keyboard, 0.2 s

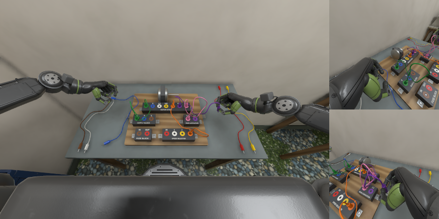R 250 442 298, -65 75 -10, -16 0 99, 1, tips 19 35 107, 18 58 108, 7 45 63, -11 44 56, -22 42 51. L -250 430 349, 53 81 -25, -42 0 -91, 12, tips 17 -28 107, 17 -66 108, 6 -44 74, -10 -40 66, -22 -39 60. Base. Head 0 56. Camera 585, 0 83 56, 100 0 0

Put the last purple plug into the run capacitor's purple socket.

R> a39 f11 s13 k1 e4 j7 x1 thumb -1 -6 6 index -2 4 5 middle 0 1 -2 ring 0 1 0 little -1 1 0
